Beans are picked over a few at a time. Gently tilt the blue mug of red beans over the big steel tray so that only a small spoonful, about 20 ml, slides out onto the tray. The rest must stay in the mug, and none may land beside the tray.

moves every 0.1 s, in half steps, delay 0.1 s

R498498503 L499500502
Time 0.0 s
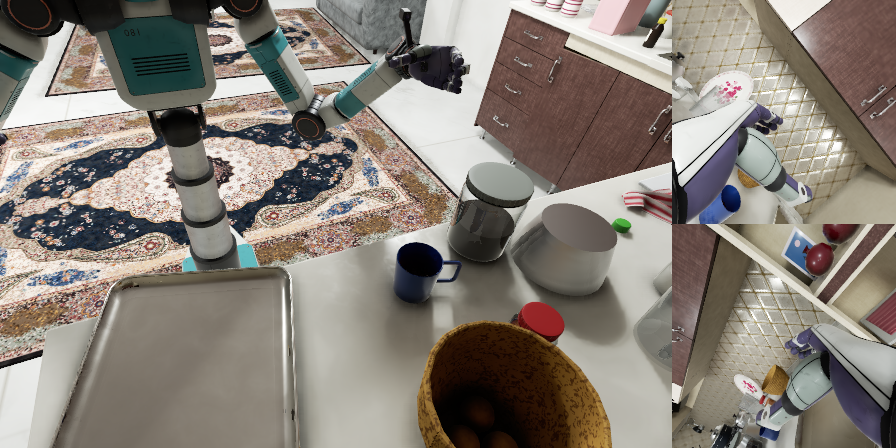C544 R389573345599488511512504401093t515490622i521603619m504605623r487605619l472601598e302618430 L540562413451483414413518546093t515510622i521397619m504395623r487394619l472398598e486631495

R496498502 L498500499500498500500
L498502496502496501500
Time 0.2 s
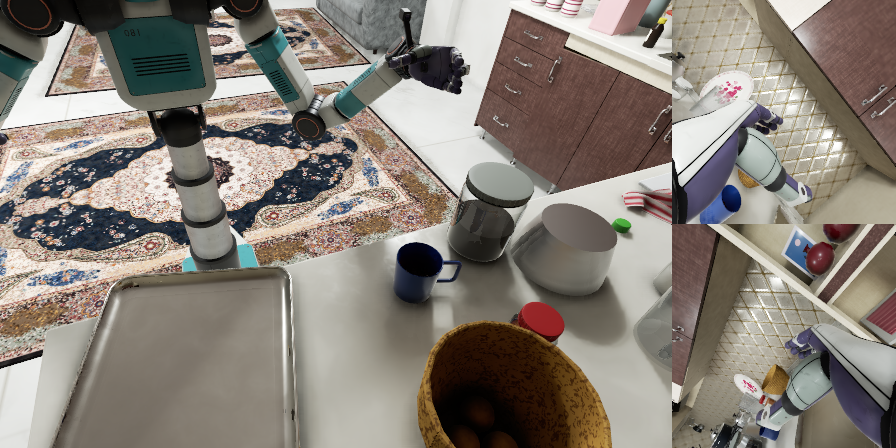C544 R390573345599488511512504401093t515490622i521603619m504605623r487605619l472601598e302618430 L540562413452483414413518546093t515510622i521397619m504395623r487394619l472398598e486631495

L494508490508492502500
L492514482511486504500
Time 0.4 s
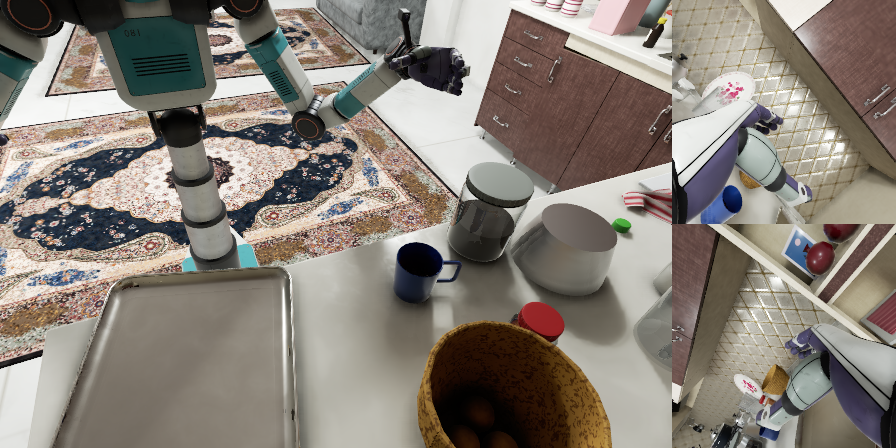C544 R390573344599488511512504401093t515490622i521603619m504605623r487605619l472601598e302618430 L540563412454484413412517544093t515510622i521397619m504395623r487394619l472398598e486631495

L490518473516480504500
L488522468520474505500
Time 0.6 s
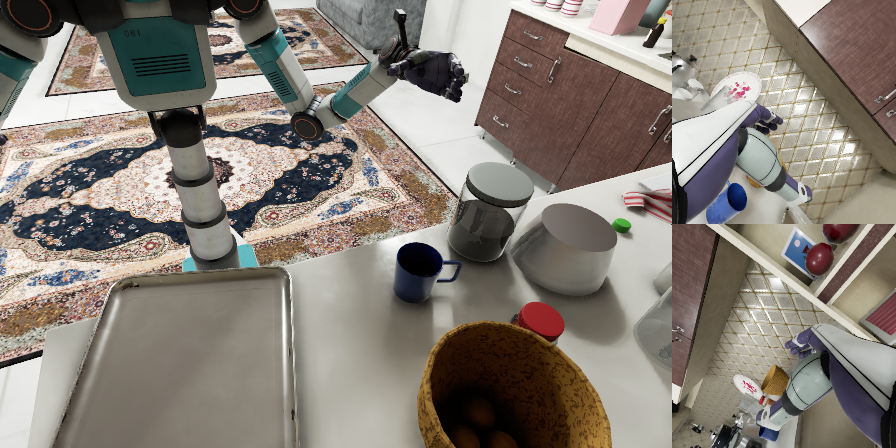C544 R389573344599488511511504401093t515490622i521603619m504605623r487605619l472601598e302618430 L540565408459488410409513540093t515510622i521397619m504395623r487394619l472398598e485632495

L488526468522472506500
L488528464521470507500
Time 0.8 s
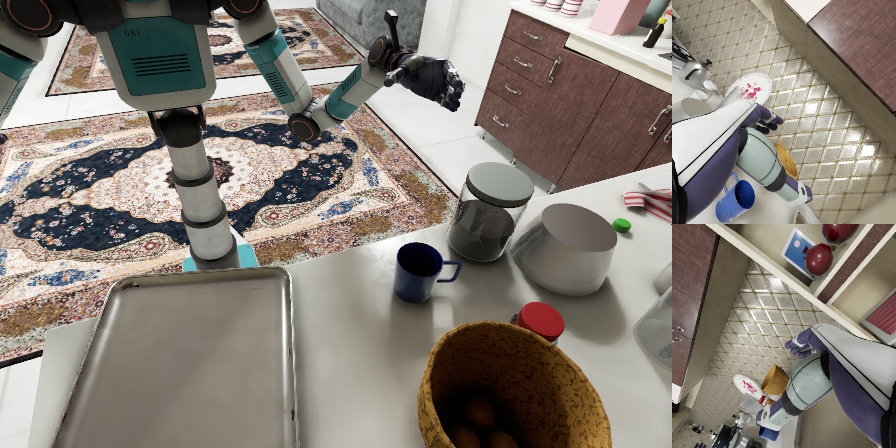C544 R389573345599488511511504401093t515490622i521603619m504605623r487605619l472601598e301618431 L539567405466494406406510534093t515510622i521397619m504395623r487394619l472398598e484633495

R500500500 L491528458521470507500
R499500502 L489528459522470506500
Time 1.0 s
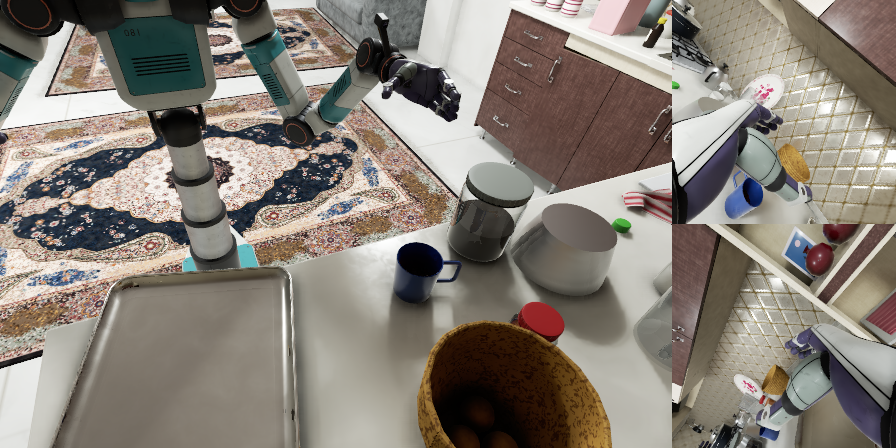C544 R390573345599488511512504401093t515490622i521603619m504605623r487605619l472601598e302618430 L538572399479502402402503521093t515510622i521397619m504395623r487394619l472398598e481634491

R497498505 L488528464522472506500e474500423
L488530461522472506500e484494436
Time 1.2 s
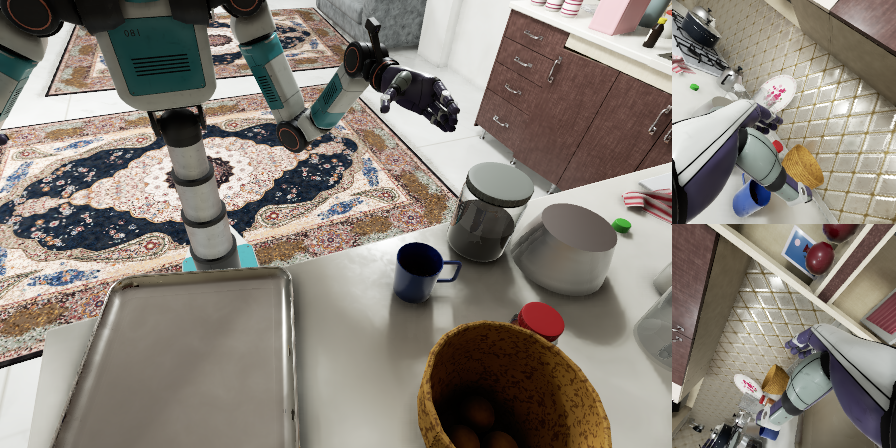C544 R390573345599488511512504401093t515490622i521603619m504605623r487605619l472601598e302618430 L537574396487508401401501513093t515510622i521397619m504395623r487394619l472398598e477635484

L490534457522472506500e493492443
L490534457522470506500e497490445
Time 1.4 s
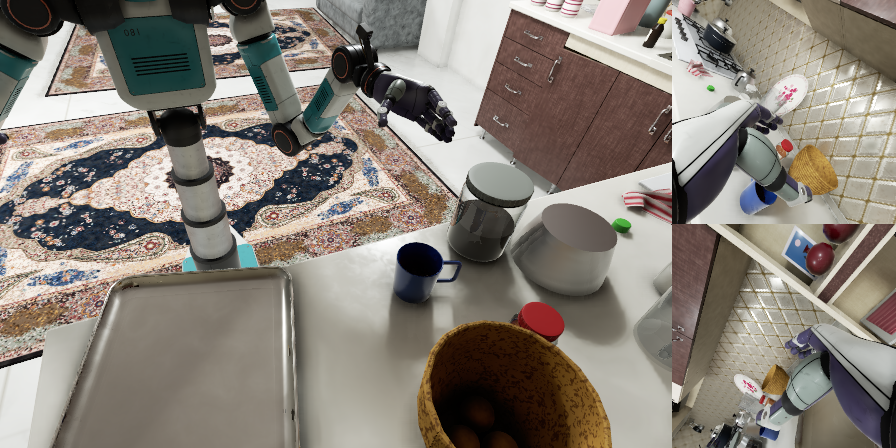C544 R390573345599488511512504401093t515490622i521603619m504605623r487605619l472601598e302618430 L536579390500518402400497500093t515510622i521397619m504395623r487394619l472398598e475635479

L489534462522470506500e501486445
L490534465522472506500e506482448
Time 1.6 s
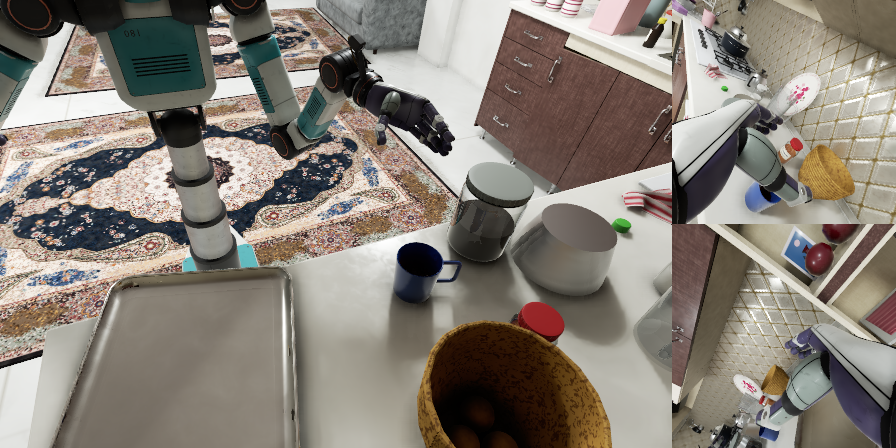C544 R390573344599488511512504401093t515490622i521603619m504605623r487605619l472601598e302618430 L535583385510526404401495488093t515510622i521397619m504395623r487394619l472398598e474634475

L491538467522472506500e510480450
L493538468522472506500e512478450
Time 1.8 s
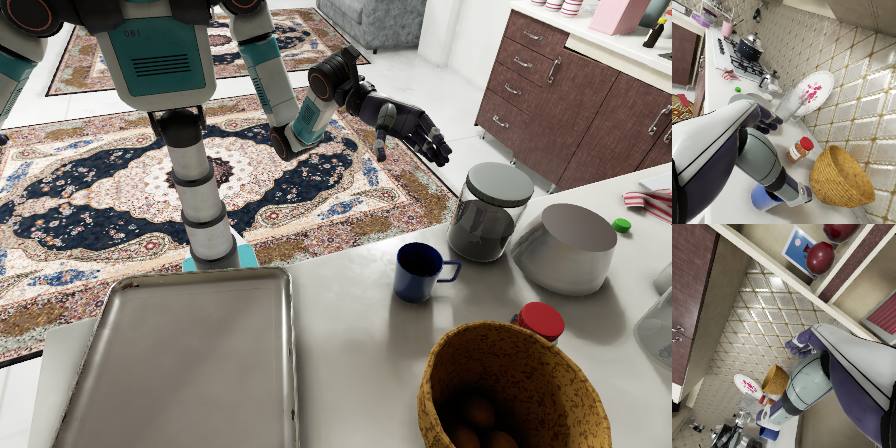C544 R390573345599488511512504401093t515490622i521603619m504605623r487605619l472601598e302618429 L535588381519534408403494477093t515510622i521397619m504395623r487394619l472398598e474633471

R494498506 L491540472522472506500e515474449
R496498502 L494542469523472508500e519470446
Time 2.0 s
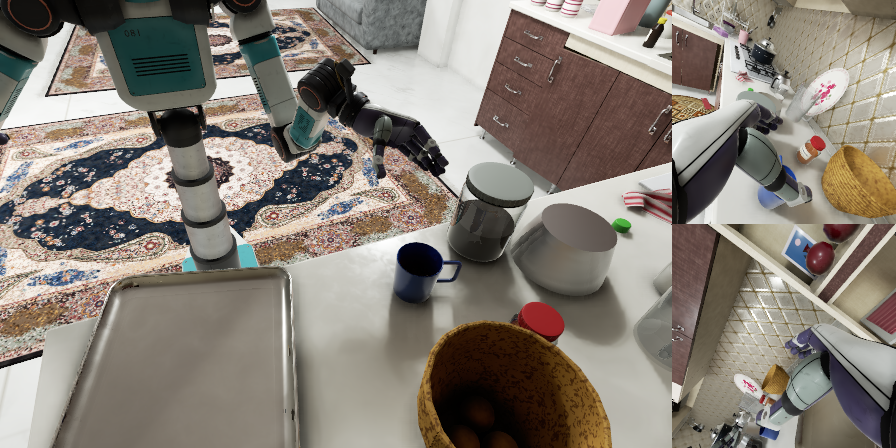C544 R390573345599488511512504401093t515490622i521603619m504605623r487605619l472601598e302618430 L534592378528542414406494466093t515510622i521397619m504395623r487394619l472398598e475632468

L497544469523472508500e522466446
L500544472522472506500e522466446
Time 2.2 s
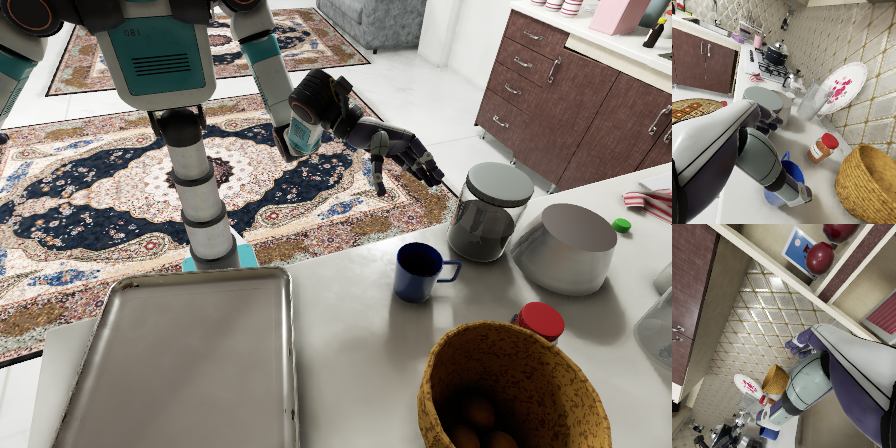C544 R390573345599488511512504401093t515490622i521603619m504605623r487605619l472601598e302618430 L534598374536551421410495456093t515510622i521397619m504395623r487394619l472398598e477630464

L501540482520474505500e512468447
R498498503 L503536486516478504500e499472449
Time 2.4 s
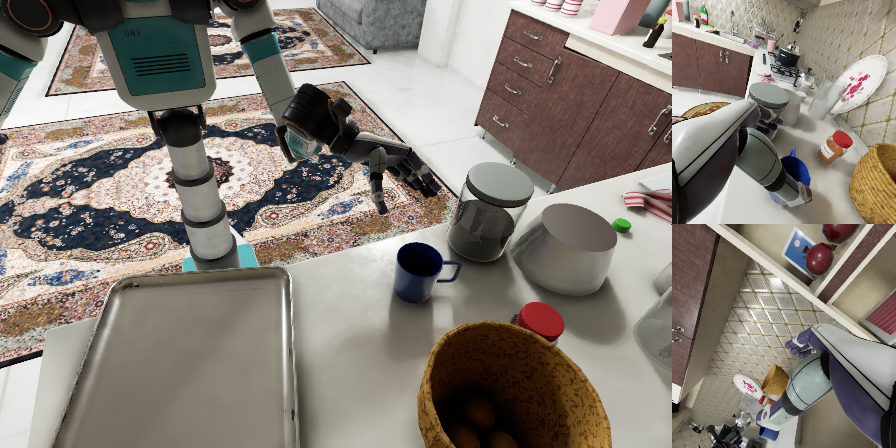C544 R389573345599488511512504401093t515490622i521603619m504605623r487605619l472601598e301618430 L534603372543557430416497446093t515510622i521397619m504395623r487394619l472398598e479627460

L504526489511484504500
L503516495508490502500
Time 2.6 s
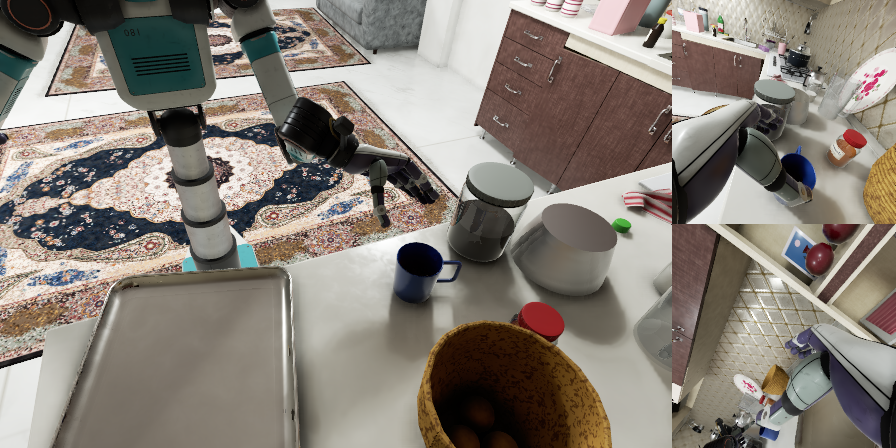C544 R390573345599488511512504401093t515490622i521603619m504605623r487605619l472601598e301618430 L535607370547562437420499440093t515510622i521397619m504395623r487394619l472398598e479625456

R498498503 L501508503506496501500
hold
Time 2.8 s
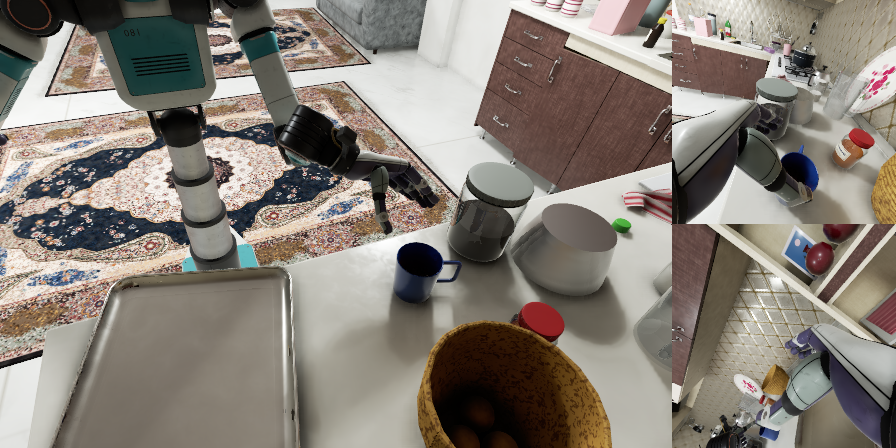C544 R390573345599488511512504401093t515490622i521603619m504605623r487605619l472601598e302618430 L536609370548564440422500437093t515510622i521397619m504395623r487394619l472398598e478624454

hold
hold
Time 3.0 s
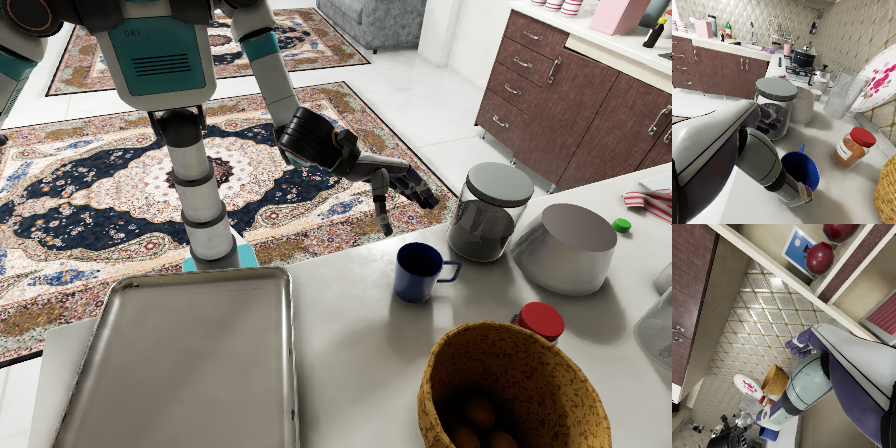C544 R390573344599488511512504401093t515490622i521603619m504605623r487605619l472601598e302618430 L536609369548565441422501437093t515510622i521397619m504395623r487394619l472398598e479624453

R495498509
R498498508 L501498507
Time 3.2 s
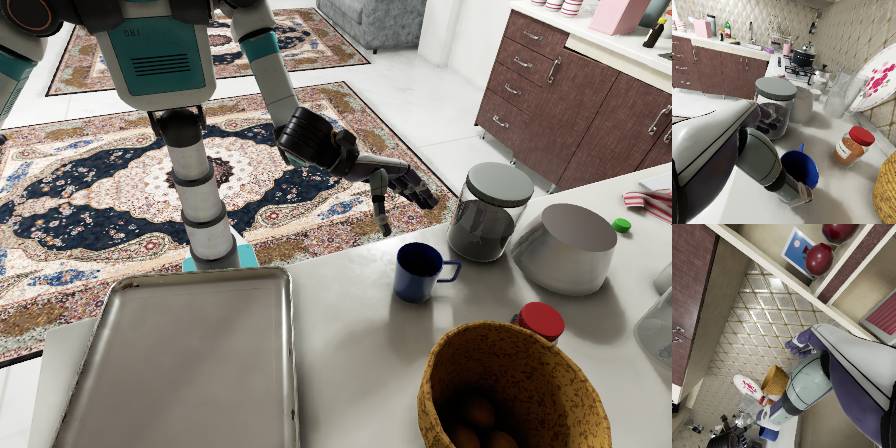C544 R389573344599488511511504401093t515490622i521603619m504605623r487605619l472601598e302618430 L535609369548565440422501438093t515510622i521397619m504395623r487394619l472398598e478624453

R501500503 L502502501
R503500499 L504508498
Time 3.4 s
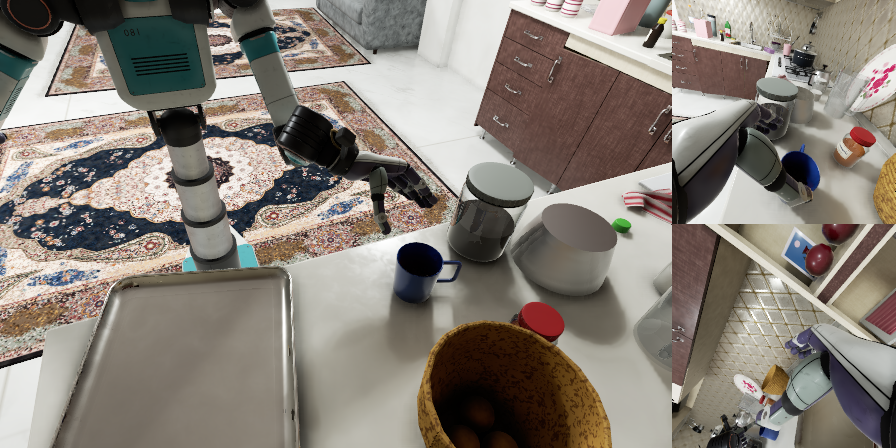C544 R389573345599488511512504401093t515490622i521603619m504605623r487605619l472601598e301618431 L535609370548564440422501438093t515510622i521397619m504395623r487394619l472398598e478624453

L505516496
L507528488
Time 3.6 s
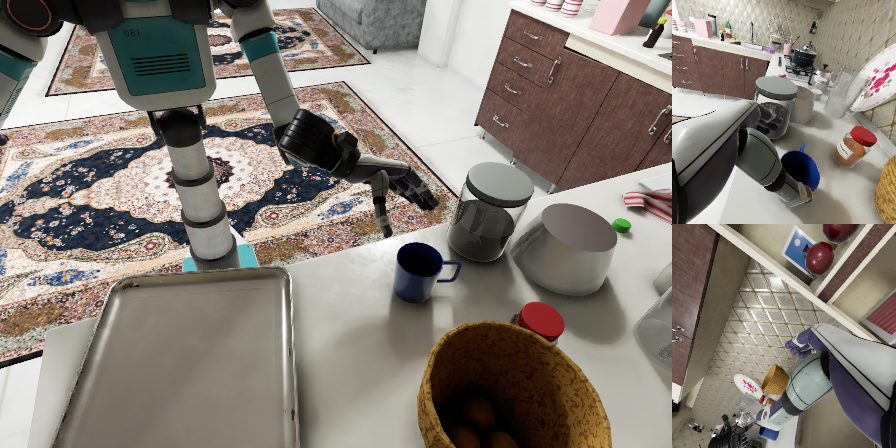C544 R390573345599488511512504401093t515490622i521603619m504605623r487605619l472601598e302618430 L536610369548564441422501437093t515510622i521397619m504395623r487394619l472398598e478624453

L509540480e512486484
L509544480e521482487
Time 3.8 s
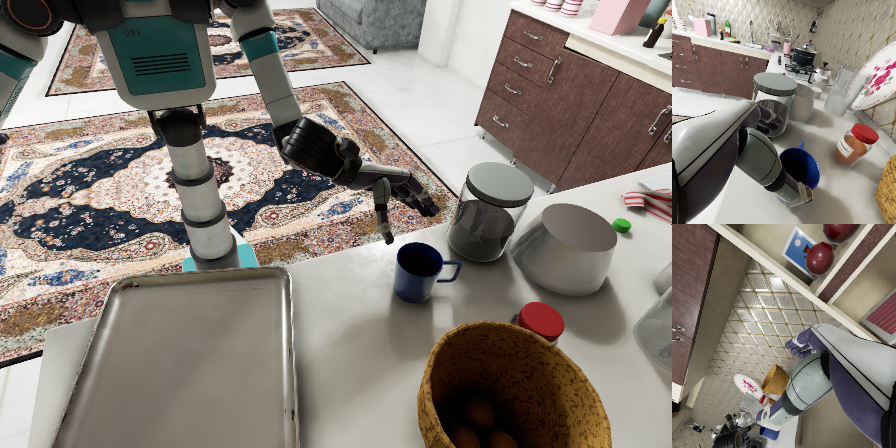C544 R390573345599488511512504401093t515490622i521603619m504605623r487605619l472601598e302618430 L537614367548564440422501438093t515510622i521397619m504395623r487394619l472398598e478624454

L513542485e513482485
L511540488e503486479
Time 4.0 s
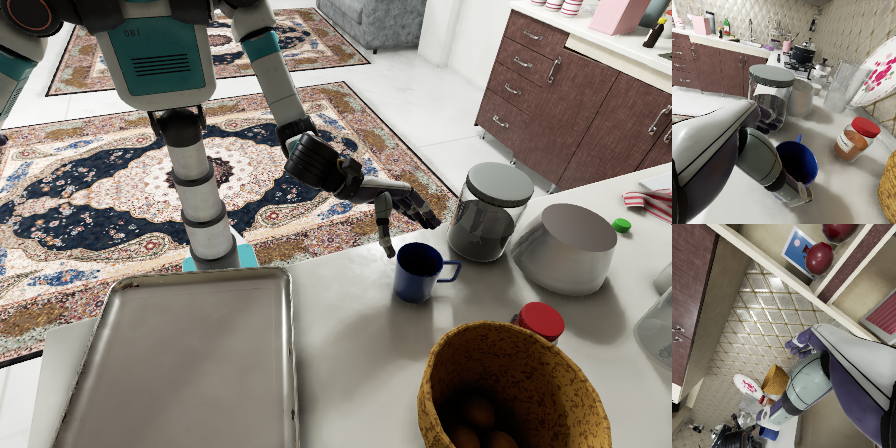C544 R390573345599488511512504401093t515490622i521603619m504605623r487605619l472601598e302618430 L538618365548565441422501438093t515510622i521397619m504395623r487394619l472398598e480624454

L509538489e499488477
R498498503 L509536489
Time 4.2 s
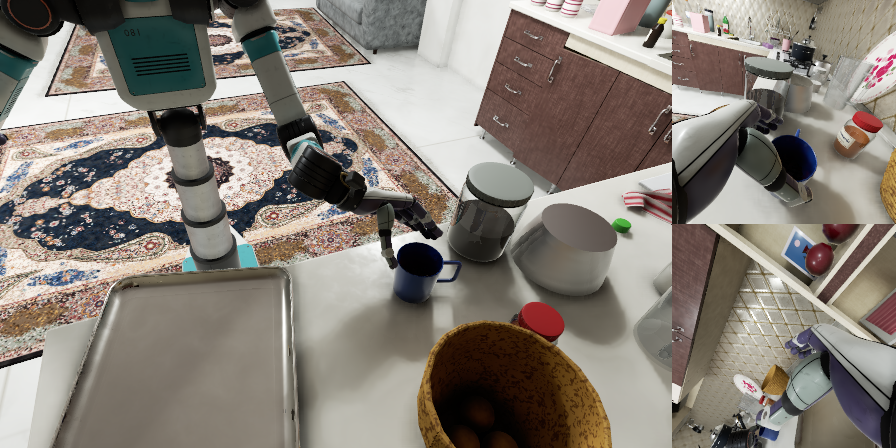C544 R389573345599488511512504401093t515490622i521603619m504605623r487605619l472601598e302618430 L539624363548565440422501438093t515510622i521397619m504395623r487394619l472398598e481623454

L511534493
L509530496
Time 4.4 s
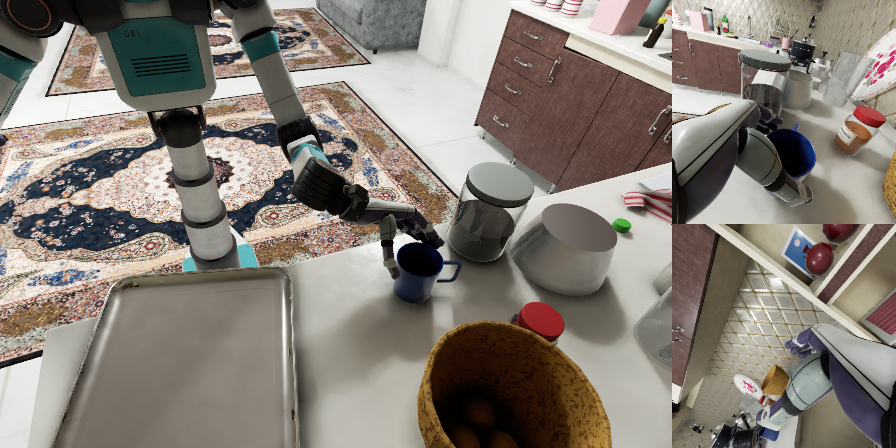C544 R390573344599488511512504401093t515490622i521603619m504605623r487605619l472601598e302618430 L541627361548564441422501438093t515510622i521397619m504395623r487394619l472398598e480623454

L506528497
L501518498
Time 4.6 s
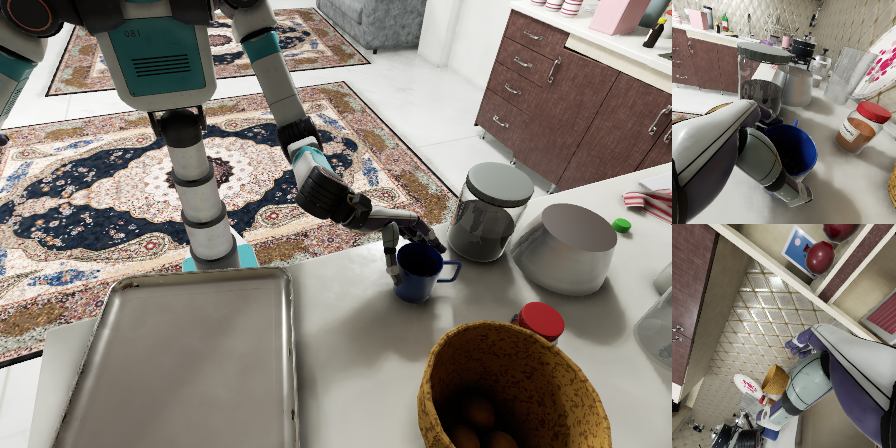C544 R390573345599488512512504401093t515490622i521603619m504605623r487605619l472601598e302618430 L543632361548564441422501437093t515510622i521397619m504395623r487394619l472398598e480623454

R496498502 L499510497
L498504495
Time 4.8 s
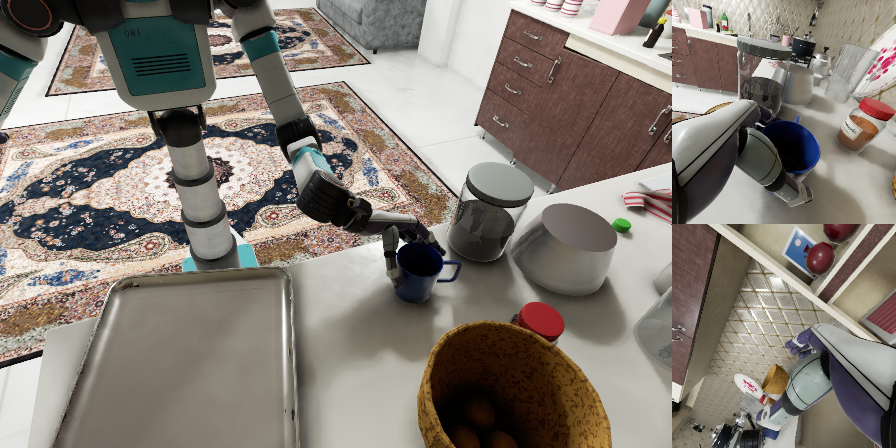C544 R390573345599488511512504401093t515490622i521603619m504605623r487605619l472601598e301618430 L543634361548564441422501438093t515510622i521397619m504395623r487394619l472398598e480623454

hold
hold
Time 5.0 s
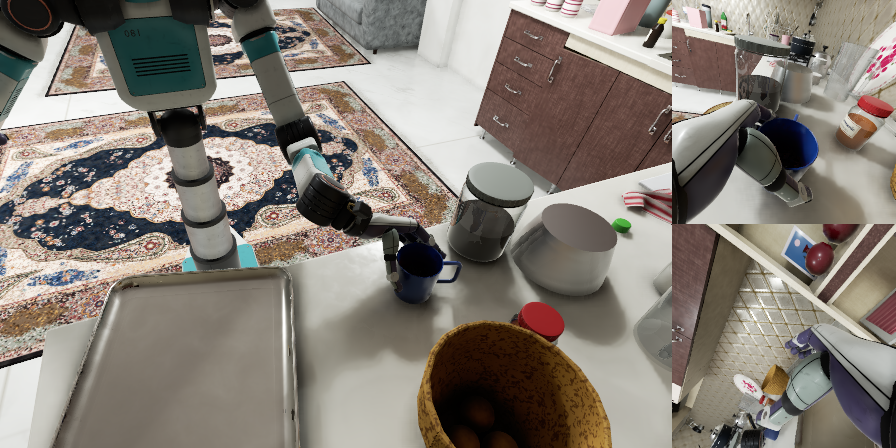C544 R390573345599488511512504401093t515490622i521603619m504605623r487605619l472601598e301618430 L543634359548564440422501438093t515510622i521396619m504395623r487394619l472398598e480623453

R498498503 L500498504t500498500m500502500r500502500l500501501
Lt500495500m500506500r500506500l500504502
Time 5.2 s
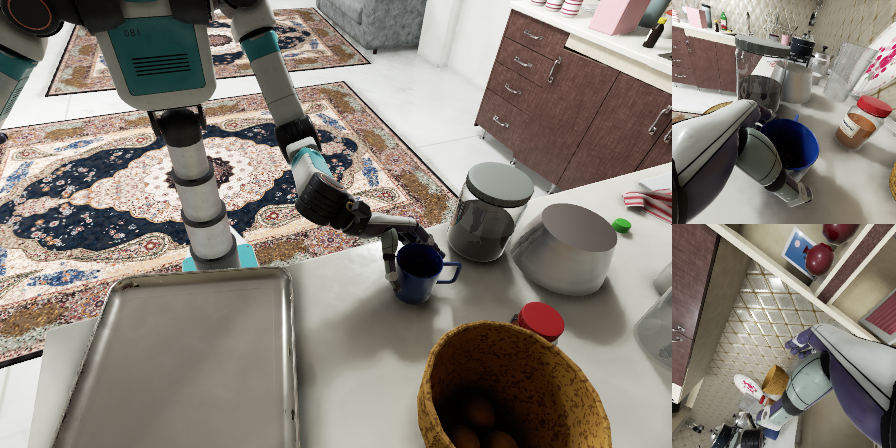C544 R389573345599488511512504401093t515490622i521603619m504605623r487605619l472601598e301618430 L542634360548564440422501438093t515510622i521396619m504395623r487395619l472398598e479623453

Lt500491500m500509500r500509500l500506503
Lt500490500m500510500r500510500l500507504
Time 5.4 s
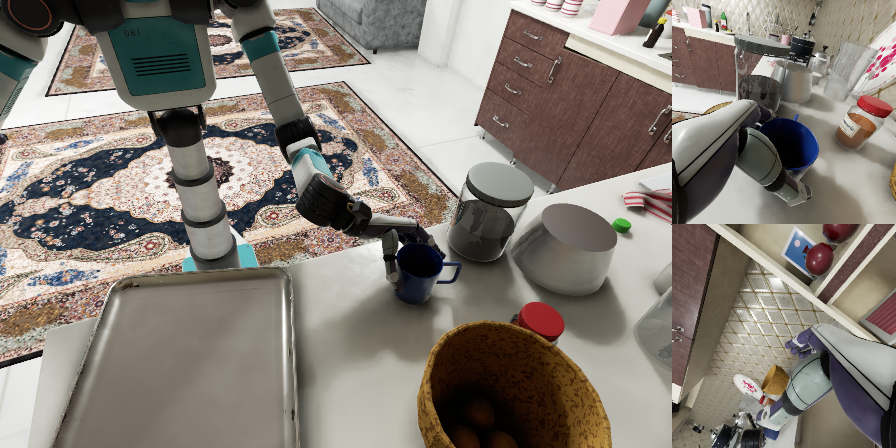C544 R390573345599488511512504401093t515490622i521603619m504605623r487605619l472601598e301618430 L542634359548564440422501438093t515506622i521396619m504399623r488399620l472401600e480623453

Lt500489500m500510500r500510500
Lt500489500m500511500r500510500l501505502
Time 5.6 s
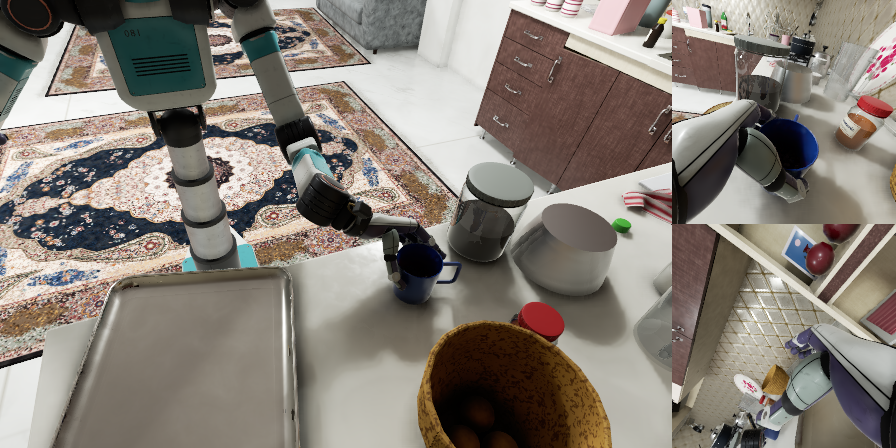C544 R390573345599488511512504401093t515490622i521603619m504605623r487605619l472601598e302618430 L543634359548564440422501438084t515500622i521396619m504406623r488405620l472406602e480623453

R497498505 Lt500495500m500511500r500511500l501506502
Lt500493501i500505502m500501500r500497500l500499500
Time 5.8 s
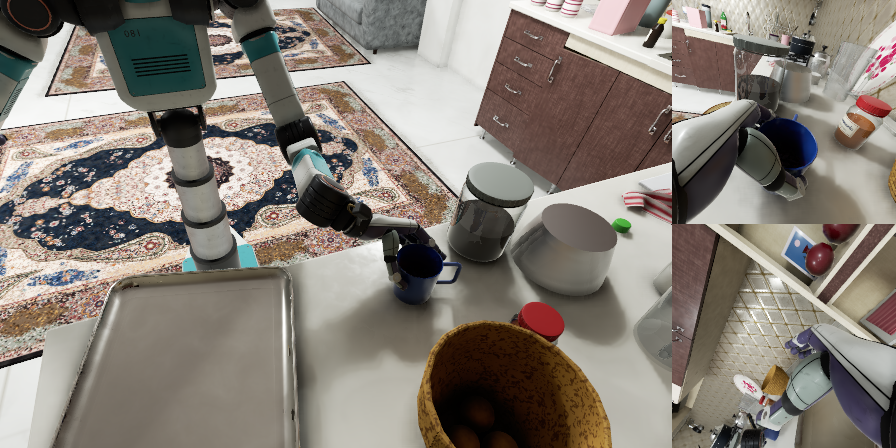C544 R390573344599488511512504401093t515490622i521603619m504605623r487605619l472601598e302618430 L543634359548564440422501438080t515497622i521396619m504409623r488412620l472409603e480623453

Lt501479499i500512503m500504499r500493500
Lt502464495i499516503m500507499l500497499
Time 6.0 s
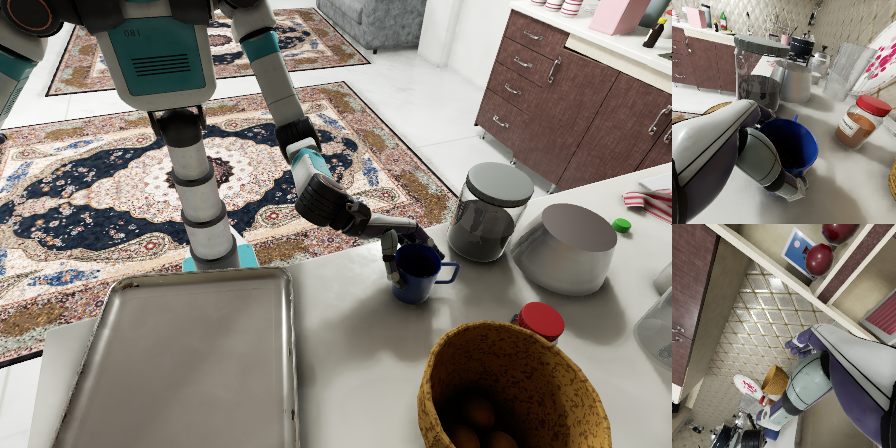C544 R389573345599488511511504401093t515490622i521603619m504605623r487605619l472601598e301618430 L542634359548564440422501438079t515498622i521398620m504409623r487411620l472409603e480623453

R502500501 Lt502464494i500514503m500511499r500501500
Lt501464494i500513503m500513500r500504500l500501501
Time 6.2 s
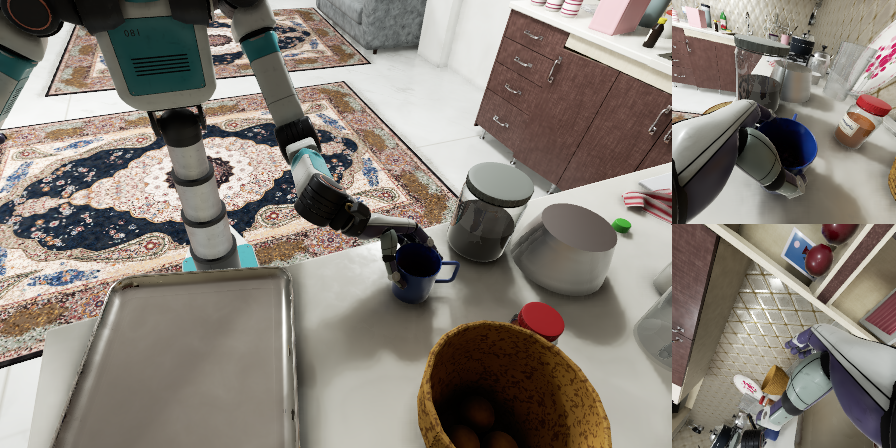C544 R389573345599488511511504401093t515490622i521603619m504605623r487605619l472601598e301618431 L542634359548564440422500438075t516495622i521402620m504408623r487406620l472407603e479623453

Lt501461491i500518503m500519498l500504502
R497498505 Lm500518498r500504500l500505502
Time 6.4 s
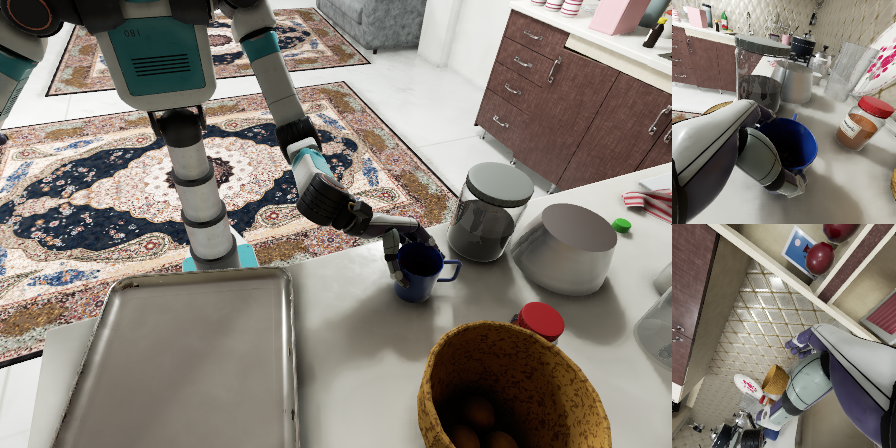C544 R390573345599488511512504401093t515490622i521603619m504605623r487605619l472601598e302618430 L543634360548564440422500437075t516495623i521401620m504409623r488410620l472408603e480623453

L497498501500500500500m500516498r500504500
L497498501
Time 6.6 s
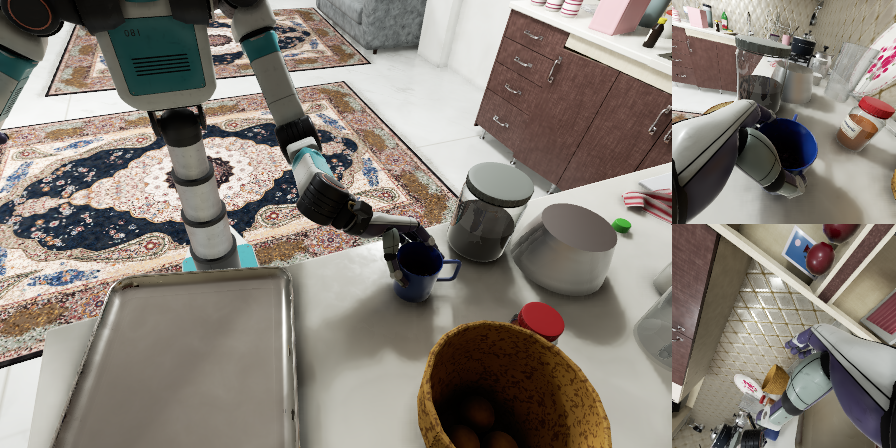C544 R390573345599488511512504401093t515490622i521603619m504605623r487605619l472601598e302618430 L543634360548564440422500437074t515495622i521403621m504410623r488411620l472411604e480623453

Li500516502r500504500
L496498502
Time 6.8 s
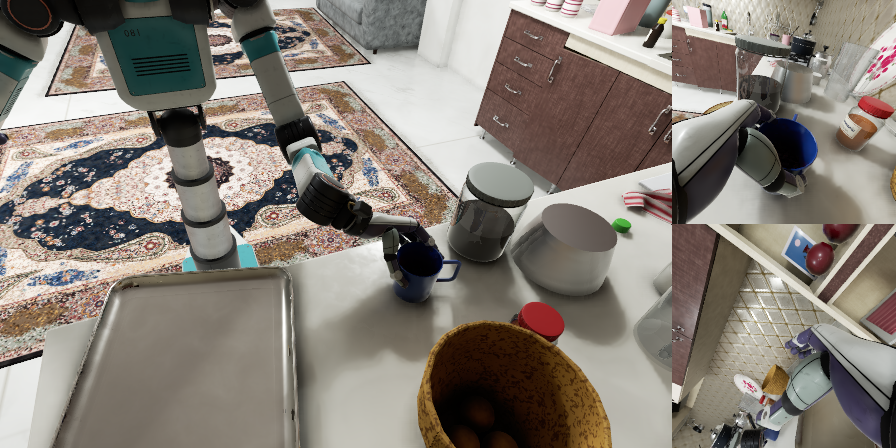C544 R390573345599488511512504401093t515490622i521603619m504605623r487605619l472601598e302618430 L543634360548564440422500437074t515495623i521403621m504410623r487412620l472412605e480623453

L496496502
hold
